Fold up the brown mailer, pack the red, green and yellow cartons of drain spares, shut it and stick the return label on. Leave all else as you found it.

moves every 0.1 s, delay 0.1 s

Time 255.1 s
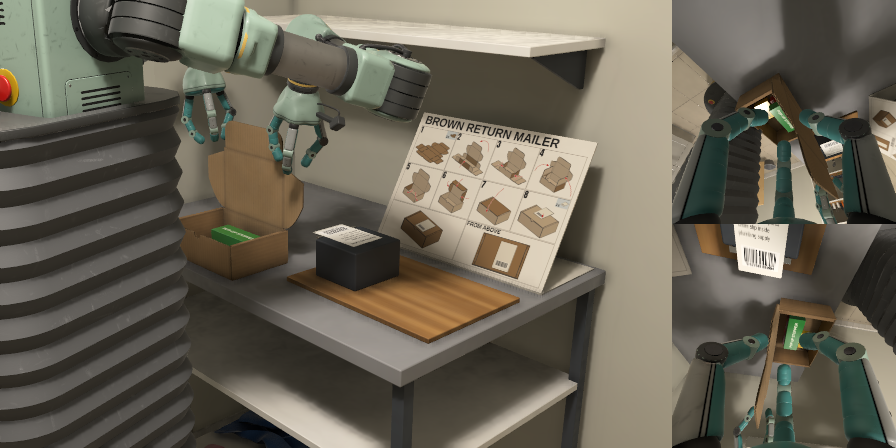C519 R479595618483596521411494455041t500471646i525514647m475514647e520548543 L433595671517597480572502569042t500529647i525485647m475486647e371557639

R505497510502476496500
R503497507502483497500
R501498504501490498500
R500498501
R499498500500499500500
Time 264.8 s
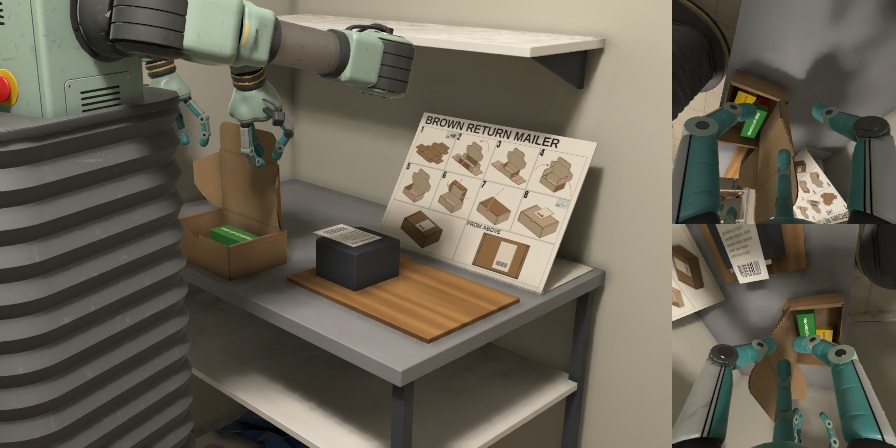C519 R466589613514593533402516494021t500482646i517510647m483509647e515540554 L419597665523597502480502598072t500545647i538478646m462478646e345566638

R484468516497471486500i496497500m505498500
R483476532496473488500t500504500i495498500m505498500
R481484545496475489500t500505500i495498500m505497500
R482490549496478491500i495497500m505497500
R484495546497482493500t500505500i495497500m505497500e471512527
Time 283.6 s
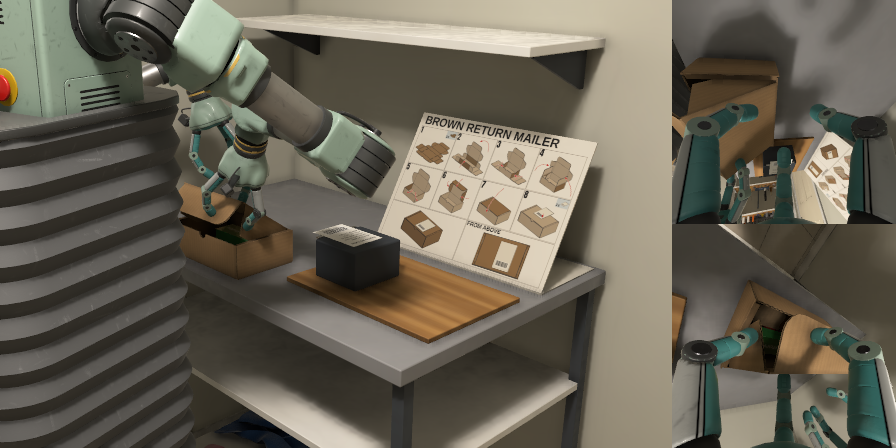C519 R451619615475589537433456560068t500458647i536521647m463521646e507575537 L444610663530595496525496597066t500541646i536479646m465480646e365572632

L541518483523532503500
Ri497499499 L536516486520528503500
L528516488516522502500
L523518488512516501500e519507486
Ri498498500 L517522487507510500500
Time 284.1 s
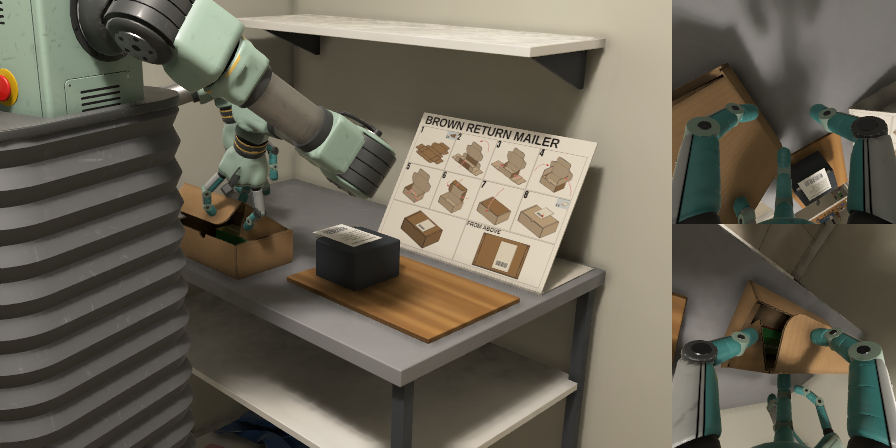C519 R451619615475589537433456560067t500458647i536522646m464521647e507575537 L460618657528595513563472573066t500541646i536479646m465480646e378575626

L513526486504505500500
Ri498498500 L508526487
L505523488
L501516490
L497511491
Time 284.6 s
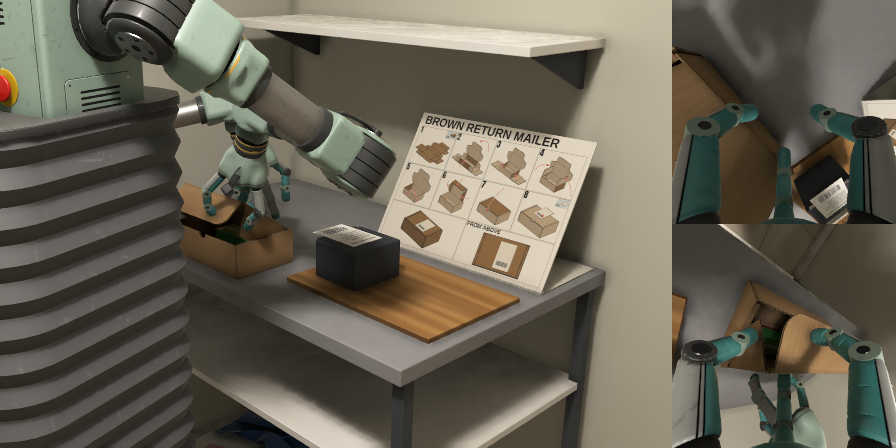C519 R451619615475589537433456560067t500458647i536521647m464521647e507575537 L465629652528595515567469567066t500541646i536479646m465480646e382579620

Ri498497500m501499500 L495505494
hold
Rm502499500 L496502498
Rm502499499 Li500496500
Li500495500
Ri498498499 Li500494501
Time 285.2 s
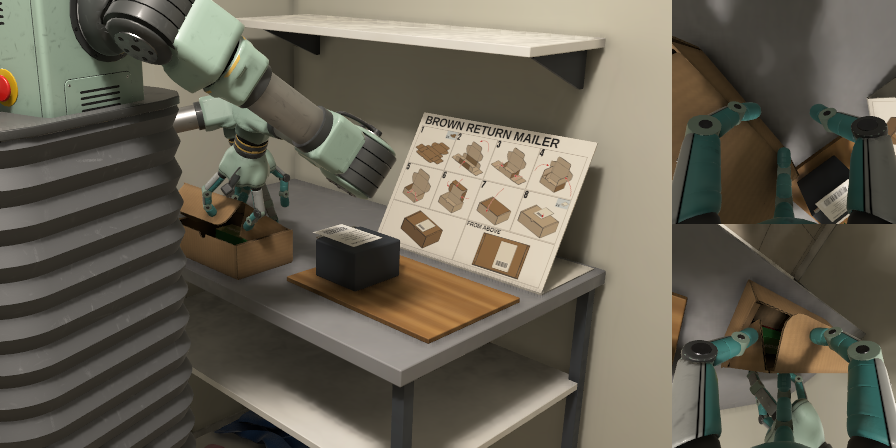C519 R451619615475589537433456560067t500458647i536521647m464521647e507575537 L465631651528595516567469567065t500541646i536483646m464480646e381581619

R499499500499500499500 L499501499
R500500501496502498500m501499500 L501501499i500493501
R501501503492504496500 L502501499i500493501
R502502505488507495500 Li500493500
R502503506486509493500m500498500 L500501499i499493500
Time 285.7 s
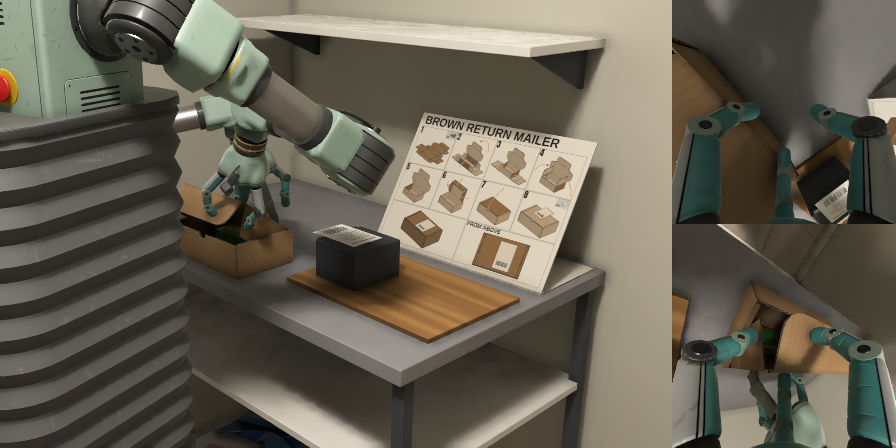C519 R451619615477591534433460563067t500458647i537520646m465521646e506574540 L465631651528595516568469567066t500541646i536481647m465480646e382580619

R502503506486509493500i496499500
R502503505487509493500i495500500
R502504505488511494500i494501500
R502505504490512494500
R501505503493510495500i493502500
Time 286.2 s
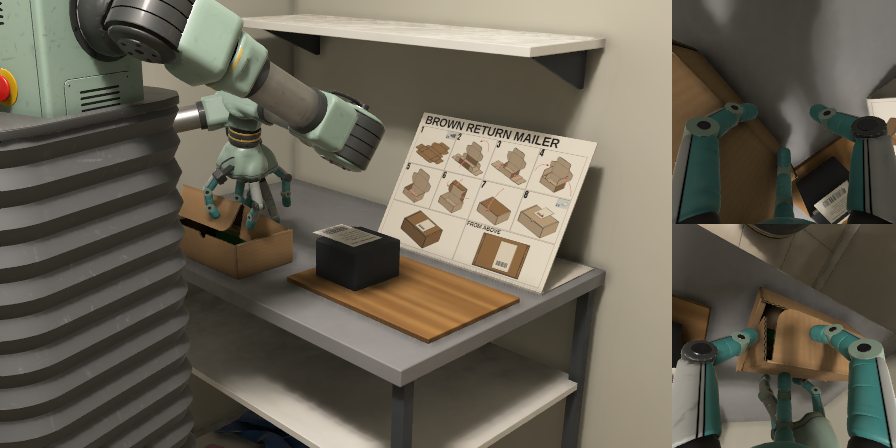C519 R453621617489598519439478576068t500458647i538518647m464521646e503568552 L466631651528595516568469567067t500541646i537479647m465480646e383580619

R500506501496507495500i492502500m501497501 Li498495500
R498507499500504494500i492503500
R497510498504502493500i492504499m502496501
R496512496506500493500 Li497495501
R496512496507499493500i492505499
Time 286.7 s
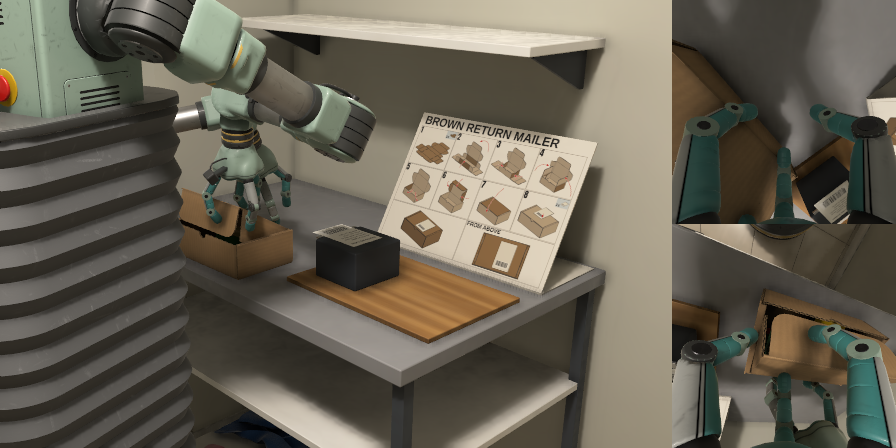C519 R453623618499599517445486582068t500458647i537517647m463522647e501567556 L466631651528595516568469567067t500541646i536479646m465480646e383580619

R496512496506498494500i492506499m503496500
R497512497504498495500i492506499 Li498495500
R498508498502498497500i492506499m504495500 Li498495500
Rm505496500
hold
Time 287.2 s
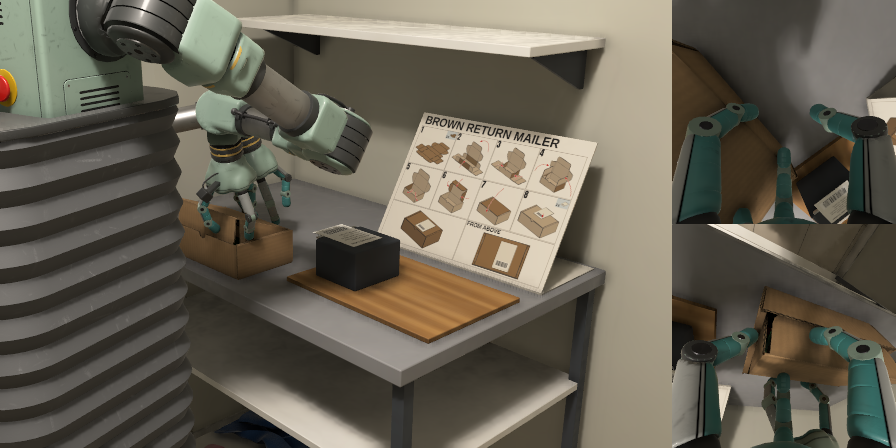C519 R452626617507596526441483579068t500458647i536520647m462521647e499571554 L466631651528595516568469567066t500541646i536479647m465480646e382580619

R499503500m506496500
hold
Rm507496500
R498501499498500502500 L497496502498499499500i498495499
R496499497497498503500m508496500 L495489507497500497500
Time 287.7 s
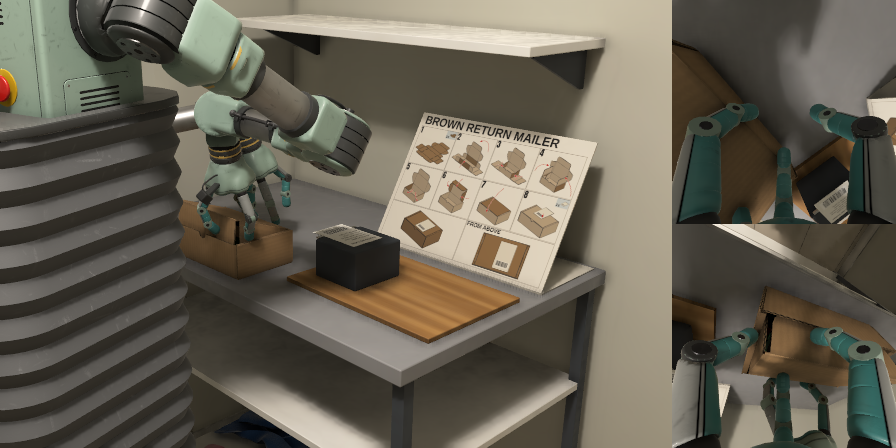C519 R452627617507596526440483579068t500458647i536521647m462520647e499571554 L466631651528595516568469567066t500541646i536479647m465480646e382580619

R495498497496497505500 L491481513495498496500
R494497497495496505500m510497500 L487476516494496496500i501498500
R494498497492497506500m511497499 L482476514492491497500i502503500
R495499497488498506500m512498499 L477481510491486498500i502504500
R495500497486499507500m512498498 L473483507489480499500
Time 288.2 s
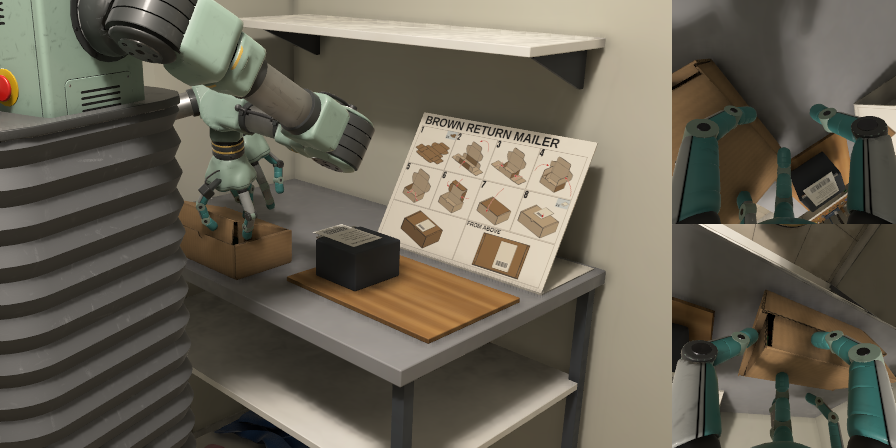C519 R451626616501598521438484577068t500458647i533525646m461519648e500570554 L461624656531594510562472573067t500541646i535477646m465480646e379578623

R496500498486501507500 L468484506486474500500
R495502499487503506500i497499499m509498498 L466484506485471500500i500501500
R495503499488505505500m506499499 L464483506484470501500e481498508
R495507498490505504500i499499500 L464484506484470501500
R496509498i502497501m503500500 L465484505484469501500
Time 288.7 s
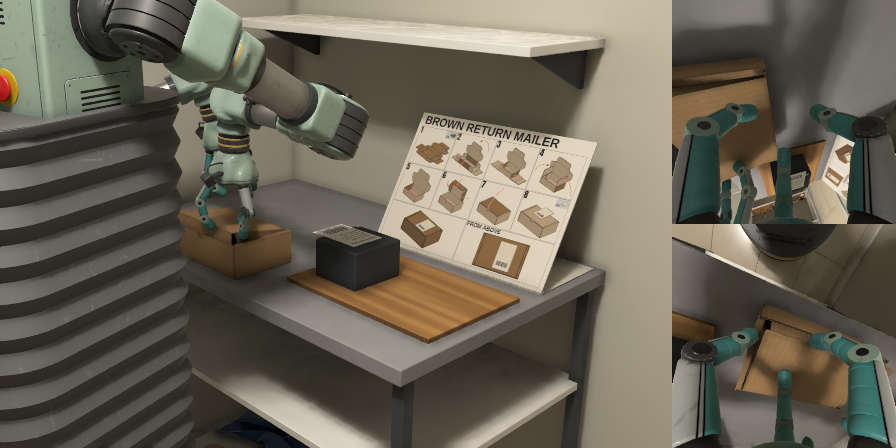C519 R449627615494600503442494581061t500458647i530524646m470519646e498566559 L448617659529596503529489595067t500541646i536479646m465480646e370578627

R497510498497502502500i505497501m501500500 L467487505484469503500
R498510498m499501501 L470489505485469504500
R498507498i503499500m498501501 L475492505485469505500
R499502498m497501501 L479496504486469506500
R499494498m496502501e499501500 L482499503486469508500
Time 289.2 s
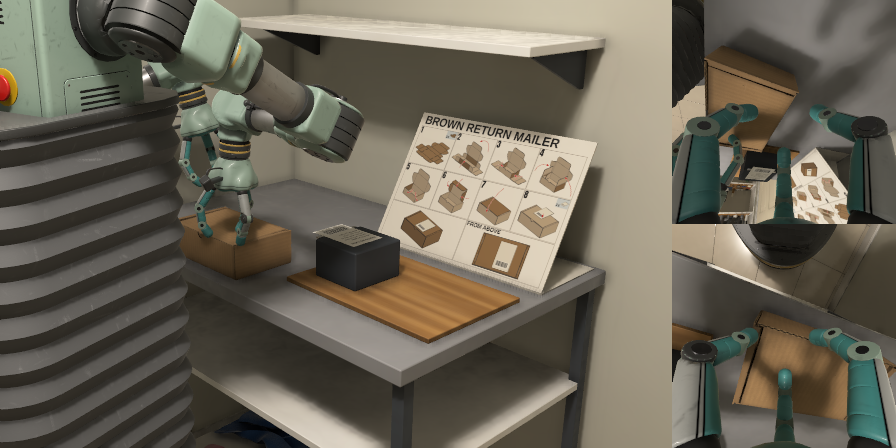C519 R449630615492600499444496583062t500458647i535521647m470519646e496568560 L435613661526596494483511598067t500541646i536479646m465480646e361575631

R500485498m495502501 L484501503486469509500
R503476494m495501501 L486502504487471509500
R508470490m497500500 L487502503488473508500e503493505
R512471485 L490501502490478506500
R513474485 L493500500492483505500
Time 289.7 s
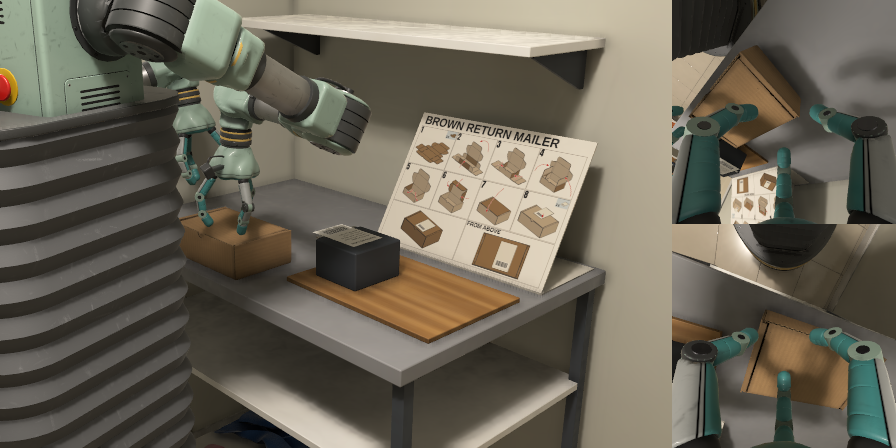C519 R450623613492600499444496583066t500459647i535521647m464520647e499565560 L428614663520597485443524578067t500541646i536479646m465480646e358571634

R510482488 L495500499495489503500
hold
R502496497
hold
hold
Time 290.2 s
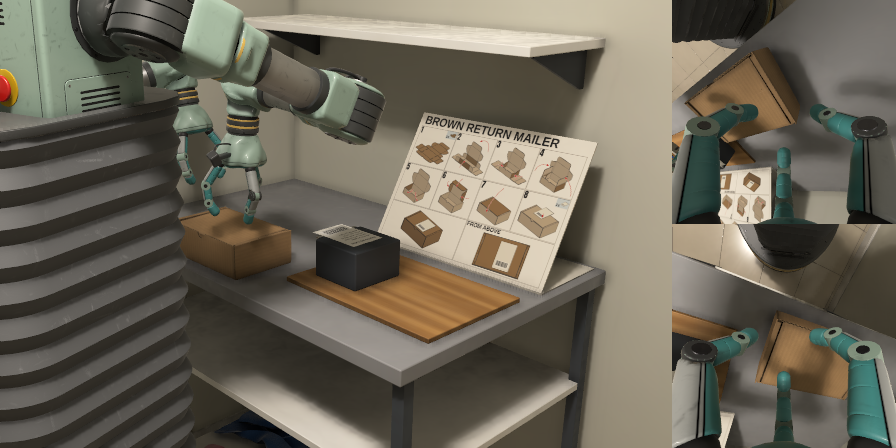C519 R453617610491600499444496583066t500459647i535521647m464520647e504560557 L427615663518597481432526569067t500541646i536479646m465480646e358570635

R502495499500496498500t500502500i499499500m502499500 L500498499
R504491499500491496500t500510500i492495500m509495500 L500498499
R507485499499484493500t500512500i490494500m511494500
R510481500499479490500t500512500i490494500m511494500
R514480502497475485500t500504499i496497499m505498499
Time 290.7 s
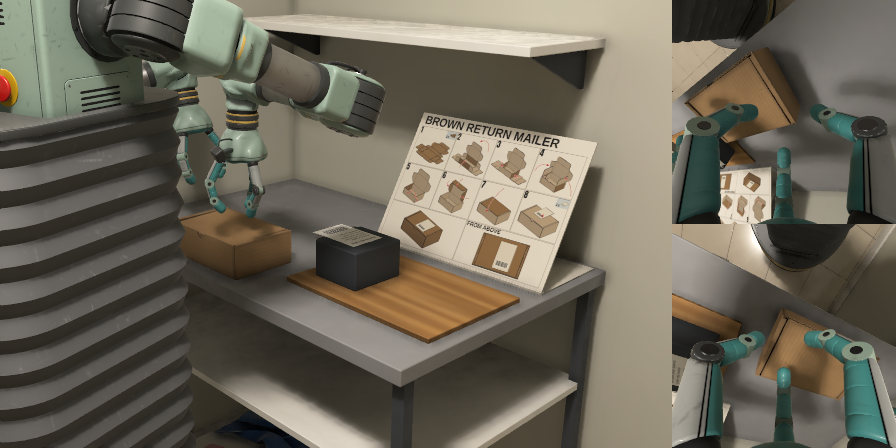C519 R455614610497600498435500576048t500468647i528516647m472516647e505557559 L427615663518597481432526569067t500541646i536479646m465480646e358570635

R518481504495473480500t500511496i486492495m514492495
R521487506492473474500t500503499i497498499m503498499e481473531
R524494509489475469500t500509497i490494496m510494496e473476535
R526503511487477465500t500496502i504502502m496502502e463484537
R527511513486478463500t500497502i504502502m495503502e457493536
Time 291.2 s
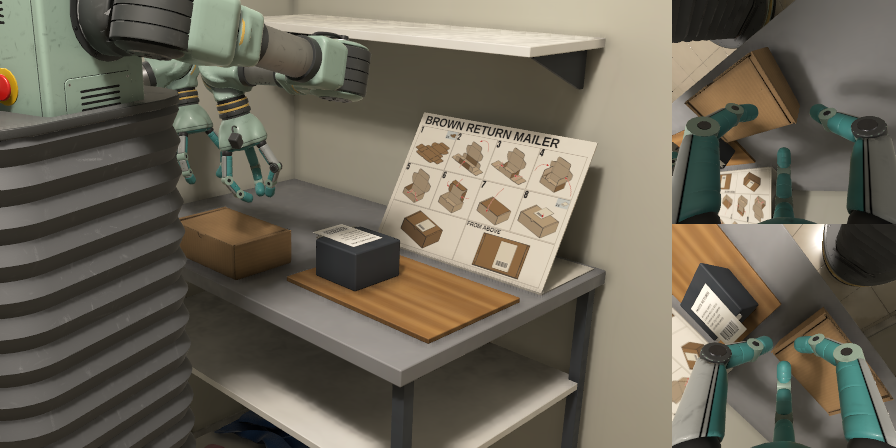C519 R465609613532595493416532545025t500478644i518510644m483510644e500546570 L427614663518597481432526569067t500541646i536479646m465480646e358570635

R525518514485481464500e451502533
R523524514486484466500t500498501e449510528
R520525512488487471500i501501501
R518524509490490477500
R519524504493493484500
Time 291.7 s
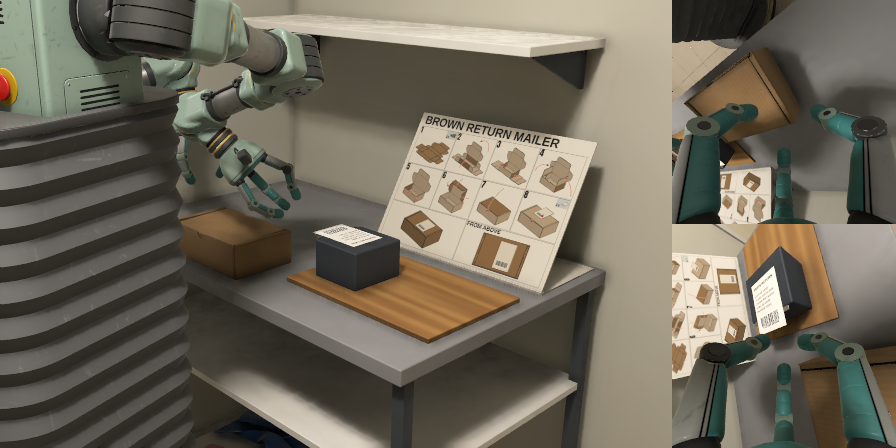C519 R476617619575566489436575514037t500474647i523513646m477513646e481546583 L427615663518597481432526569067t500541646i536479646m465480646e358570635

R521524500496496490500
R521522497498498495500
R519519496
R513512496
hold
